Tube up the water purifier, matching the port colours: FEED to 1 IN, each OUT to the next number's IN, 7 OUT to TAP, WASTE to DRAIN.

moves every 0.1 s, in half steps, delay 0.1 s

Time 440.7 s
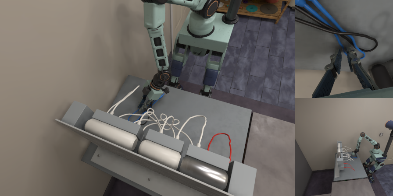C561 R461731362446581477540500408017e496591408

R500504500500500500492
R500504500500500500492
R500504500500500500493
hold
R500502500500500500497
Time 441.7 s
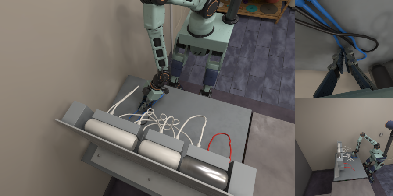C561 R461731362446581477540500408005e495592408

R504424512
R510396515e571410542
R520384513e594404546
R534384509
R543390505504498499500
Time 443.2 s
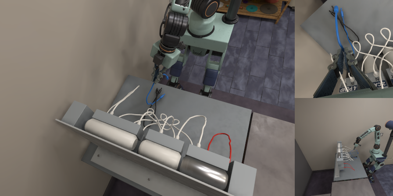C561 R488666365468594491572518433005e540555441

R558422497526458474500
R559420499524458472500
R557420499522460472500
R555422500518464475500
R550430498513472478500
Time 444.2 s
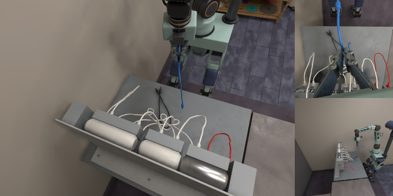C561 R513631364502599512599500485005e540555439

hold
hold
hold
hold
hold
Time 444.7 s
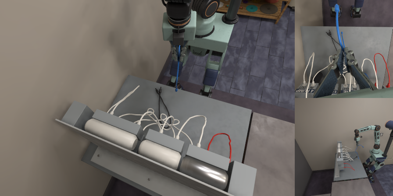C561 R513631364502599512599500485005e539556439

hold
hold
hold
hold
hold
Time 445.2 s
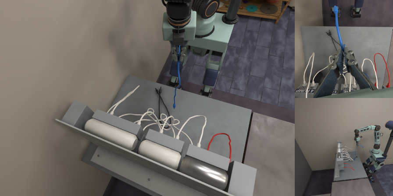C561 R513631364502599512599500485005e539556439

hold
hold
hold
hold
hold
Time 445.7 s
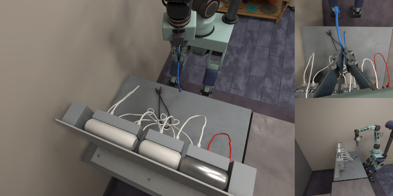C561 R513631364502599512599500485005e539556439

hold
hold
hold
hold
hold
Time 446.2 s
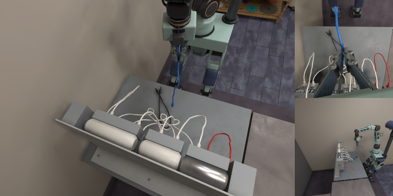C561 R513631364502599512599500485005e539556439

hold
hold
hold
hold
hold
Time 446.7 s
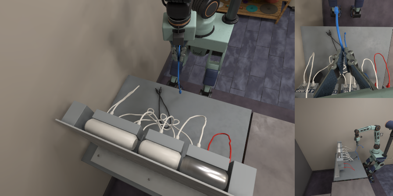C561 R513631364502599512599500485005e539556439

hold
hold
hold
hold
hold
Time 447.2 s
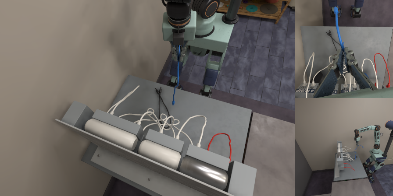C561 R513631364502599512599500485005e539556439

hold
hold
hold
hold
hold
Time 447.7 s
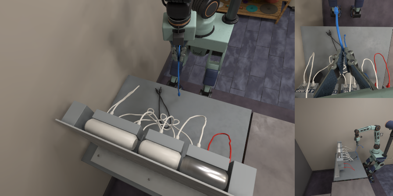C561 R513631364502599512599500485005e539556439

hold
hold
hold
hold
hold
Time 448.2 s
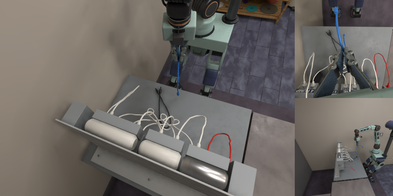C561 R513631364502599512599500485005e539556439

hold
hold
hold
hold
hold
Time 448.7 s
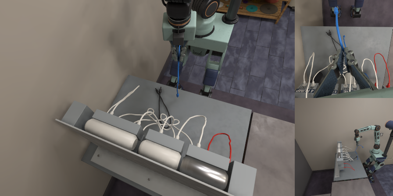C561 R513631364502599512599500485005e539556439

hold
hold
hold
hold
hold
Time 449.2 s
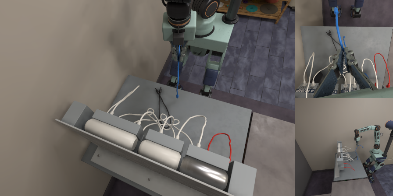C561 R513631364502599512599500485005e539556439

hold
hold
hold
hold
hold
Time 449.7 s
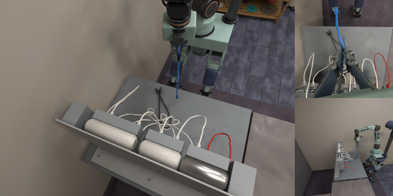C561 R513631364502599512599500485005e539556439

hold
hold
hold
hold
hold
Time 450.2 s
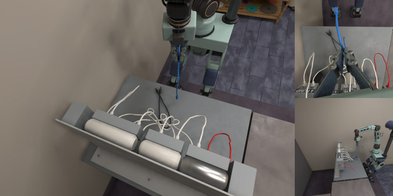C561 R513631364502599512599500485005e539556439

R511520494497492496500
R522544486495480493500
R531564481490468489500
R537572478488460486500
R537574480486456486500e481504497
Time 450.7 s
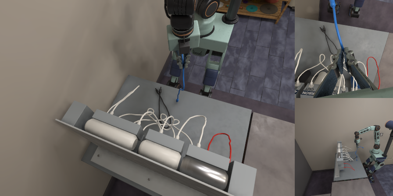C561 R519642361507599508600493504005e539556439

R537572478483454484500
R535570480481452485500
R533568481480452487500
R535566480478454489500
R535568480478454489500
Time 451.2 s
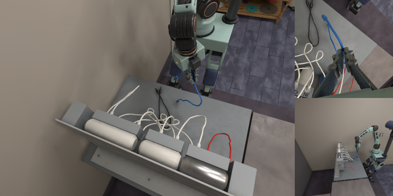C561 R529661356519598498586485548005e532558437

R535570480478454489500
R533570479476456492500
R537574478475456494500e436532478
R539578478477458494500e431540470
R543584475479466495500e440544455
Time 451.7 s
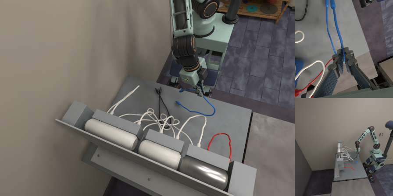C561 R539681350530595488556493582005e518563431

R544590473486478498500e457546442
R549596474492488499500e474548425
R548598472e493548416
R548600472e506550410
R546598473e517554412
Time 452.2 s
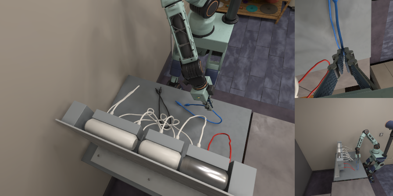C561 R552707342535592484542499591005e507577413

R543590475e524552419
R539578478e525548429
R530560483e522538448
R521546489
R511522494
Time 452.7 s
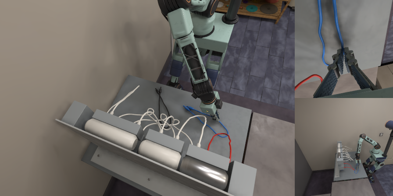C561 R562728337534593484543499590005e512591393

hold
R500500500
hold
hold
hold
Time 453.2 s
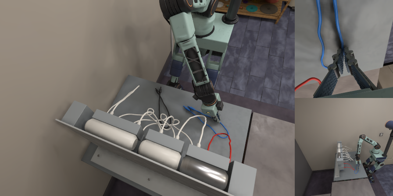C561 R563731336534593484543500590005e514593390

hold
hold
hold
hold
hold
